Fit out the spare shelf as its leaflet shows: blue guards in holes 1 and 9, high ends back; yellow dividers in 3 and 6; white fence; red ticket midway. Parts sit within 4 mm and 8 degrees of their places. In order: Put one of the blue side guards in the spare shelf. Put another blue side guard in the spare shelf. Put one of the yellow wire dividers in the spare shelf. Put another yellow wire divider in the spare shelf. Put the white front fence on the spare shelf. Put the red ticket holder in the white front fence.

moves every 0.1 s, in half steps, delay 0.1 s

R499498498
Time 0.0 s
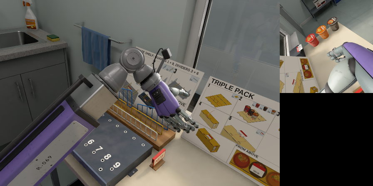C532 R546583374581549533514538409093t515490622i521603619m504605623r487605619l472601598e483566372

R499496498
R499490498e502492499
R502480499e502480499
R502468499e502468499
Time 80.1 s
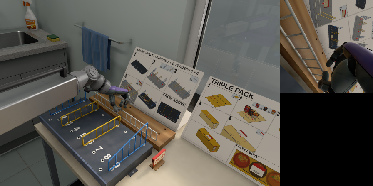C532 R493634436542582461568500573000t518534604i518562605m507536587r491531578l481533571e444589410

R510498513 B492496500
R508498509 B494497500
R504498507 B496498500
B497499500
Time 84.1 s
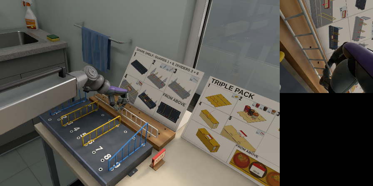C532 R493633436542582461568500574000t518539604i520553602m507531572r492528566l483530557e443587410

R501422497
R501412497m500501498r500501498
R499400498500502500500
R497396495500504500500
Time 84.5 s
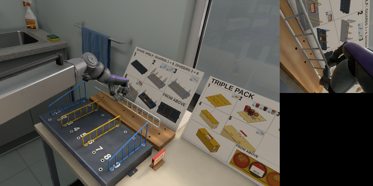C532 R493613436542582461568500573000t518539604i520553602m507532570r492529564l483531557e444572410

R489398488
R479406475499504498500
R462424457
R446450441502504499500
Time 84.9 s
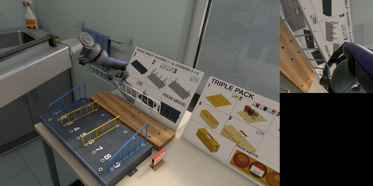C532 R489598432542582460570499572000t518539604i520553602m507532570r492529564l483531557e440557407

R436482428
R434508425500504500500
R433522423
R432526426500504500500
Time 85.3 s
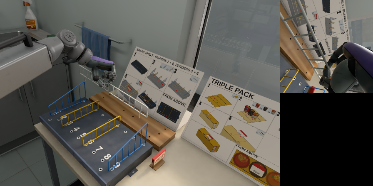C532 R476597417541582460571498570000t518539604i520553602m507532570r492529564l483531557e427557393

R432528426500504500500
R432532426500504500500
R436534428500504500500
R437538430500504500500
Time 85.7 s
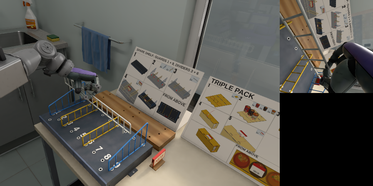C532 R461605401541582460573497569000t518539604i520553602m507532570r492529564l483531557e414563378

R443538436
R450536445
R458532455498502501500
R468528463
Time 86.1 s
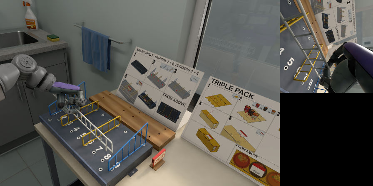C532 R451612391541582459574497568000t518539604i520553602m507532570r492529564l483531557e405570367

R476520474
R485512481
R490506487
R494504490t500505496i501497498
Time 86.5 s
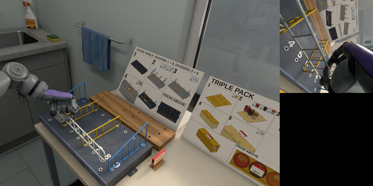C532 R448615388540582459574498568000t518539604i520553602m507532570r492529564l483531557e402573363

hold
hold
hold
hold
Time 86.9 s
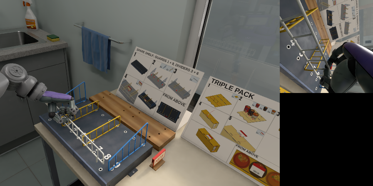C532 R448616387540582459574498567000t517540603i520554603m507532570r492529564l483531557e401573363

R499500498
R500502500
R502506499
R503506501
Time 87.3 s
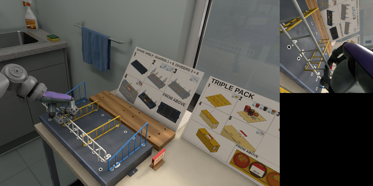C532 R448617388540582459574498567000t517540603i520554602m507532570r492529564l483531557e401574363

R502508499
R500510500500498500500
R502512499
R502512499502496499500
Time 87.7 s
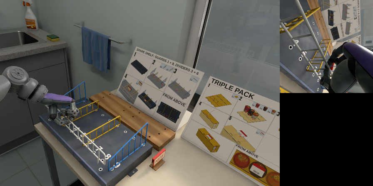C532 R448619388541582459573498568000t517540603i520554603m507532570r492529564l483531557e402576363

R501510497
R498510497501498502500
R499510498501498502500
R499512498500498500500t501504498i500496498
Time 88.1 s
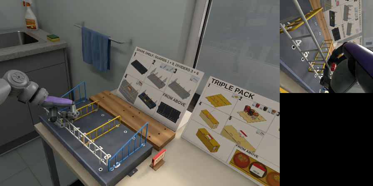C532 R449622388541582460572498569000t517540603i520554602m507532570r492529564l483531557e402578363

R501510497500498500500
R501510497500498500500
R502510499500498500500
R503512501500498500500
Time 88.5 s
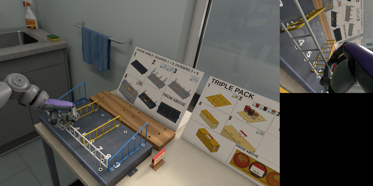C532 R449624388542582460571498570000t518540603i520554603m507532570r492529564l483531557e402580362

R503510501
R503506501
hold
hold
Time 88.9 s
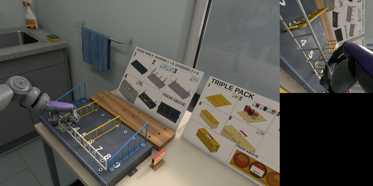C532 R449626389542582460571498571000t518540603i520553603m507532570r492529564l483531557e402581363

hold
R498500497
R498504497
R498508497
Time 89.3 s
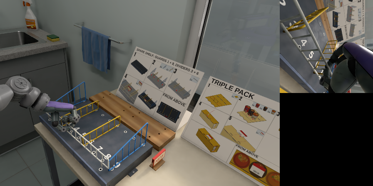C532 R449626388542582461571498571000t518540603i520553603m507532570r492529564l483531557e402582362

R499510498
R499508498
hold
hold
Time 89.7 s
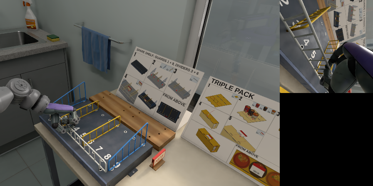C532 R449628388542582461571498571000t517540603i520553602m507532570r492529564l483531557e402583362

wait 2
R501498497
hold
R501498497
R501496497500498500500
hold
R501496497
hold
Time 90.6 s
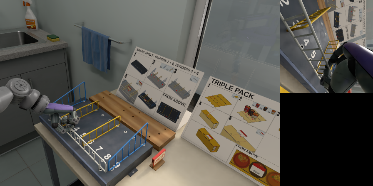C532 R449628388542582461570498571000t518540603i520553603m507532570r492529564l483531557e402583362

R501494497500498500500
hold
hold
R500496500
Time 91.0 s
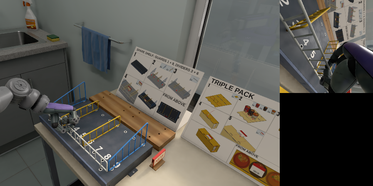C532 R449627388543582461570498572000t518540603i520553603m507532570r492529564l483531557e402582362

R500496500500498500500
R502498499
hold
hold
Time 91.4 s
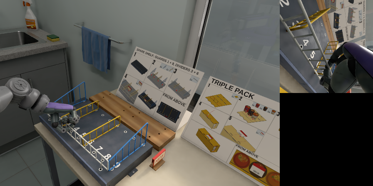C532 R449627388543582461569498572000t518540603i520553603m507532570r492529564l483531557e402582362

hold
R499498498
R499500498
R499504498
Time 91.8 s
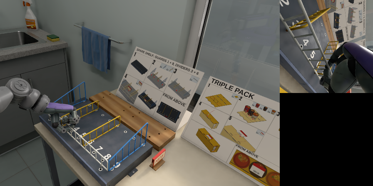C532 R449627388543582461569498572000t518540603i520553603m507532570r492529564l483531557e402583362

R499506498
R499504498
hold
hold
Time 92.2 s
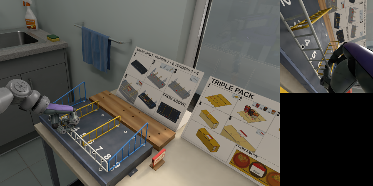C532 R449628388543582461569498572000t518540603i520553603m507532570r492529564l483531557e402584362

hold
R501504497
R501510497
R501514497
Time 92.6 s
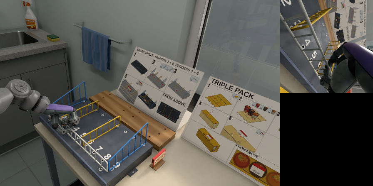C532 R449629388543582461569498572000t518540603i520553603m507532570r492529564l483531557e402584362

R501514497
R499514498
R499514498
R499510498
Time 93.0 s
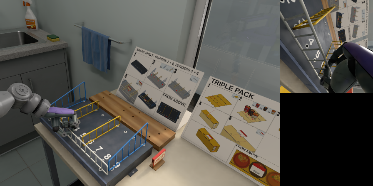C532 R449633388543582461569498572000t518540603i520553603m507532570r492529564l483531557e402587362

R501506497
hold
hold
R501500497t501503499i501497498
Rt500501499i500499499
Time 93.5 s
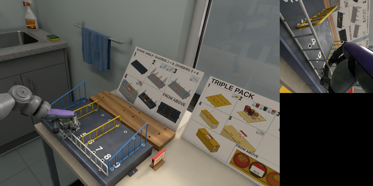C532 R449634388543582461569498572000t518540603i520553602m507532570r492529564l483531557e402588362

Rt500499500i500501500r500500501
Rr500500501
Rt500499500r500500499
Rt500498500i499501500r500500499
Rt500496500i499503501
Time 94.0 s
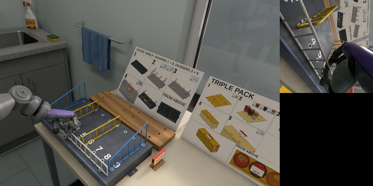C532 R449634388543582461569498572000t517538603i520555603m507532570r492529565l483531557e402588362

Rt500493501i499508502m500500504r500500503l500500503
Rt500495501m500501507r499501507l500499506
Rt500499500i499504501m500503512r499501505l500501509
Rt501500500i499502500r499500503l500501505
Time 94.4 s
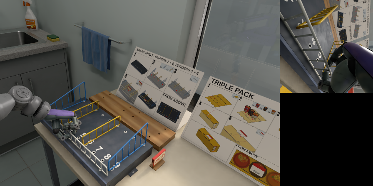C532 R449634388543582461569498572000t517532604i519562605m507533575r492529570l483530561e402588362

R499490498r500501503l500501503
R502480499t500499500i500501500m500501503r500501503l500500502
R503466498m499501503r500501503l500501503
R512454498502498499500r500501503
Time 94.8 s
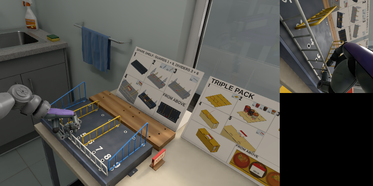C532 R449632388543582461569498572002t518532604i518563605m507535583r492530574l482531565e402585362

R536450495502494499500m500501503r500501503l500501502
R564450491500486500500t500498500i500502500l500501502
R578458488499476498500l500500504
R583464487500466496500t500499500l500500503
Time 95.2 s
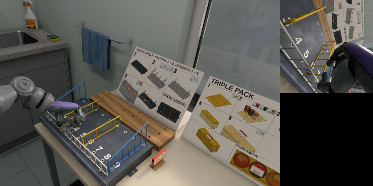C532 R460621387546582466562498579005t518530604i518565605m507536586r492531577l482532569e411578358

R578472488500462496500
R575476487501460497500
R575478487501460497500
R575478487501460497500
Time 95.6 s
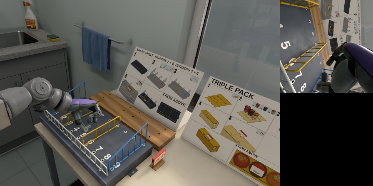C532 R475616386555581479539498592005t518530604i518565605m507536586r492532578l482532570e425574349

R575478487501460497500
R575476487502462496500
R577476486502462496500
R577478486501462497500
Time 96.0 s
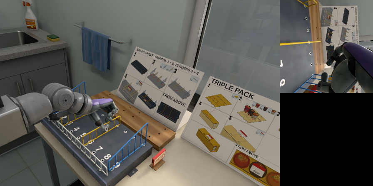C532 R489613385560580493516497599005t518530604i518565605m507536586r492532578l482532570e443571341

R575478487501462497500
R575478487501460497500
R575476487500460496500
R578476488500460496500
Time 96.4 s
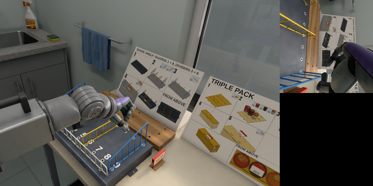C532 R504609383561579509489497599005t518530604i518565605m507536586r492532578l482532570e463568335

R578482488501462497500
R578492488501460497500
R572512489499462498500
R567530489499462498500
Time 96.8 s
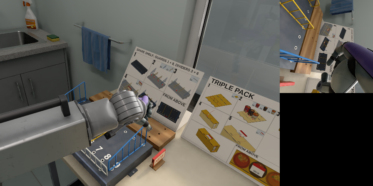C532 R522607382557577527459498591005t518530604i518565605m507536586r492532578l482532570e485567331

R554550490499462498500
R541564491501462497500
R528578493501462497500
R520582495499466498500
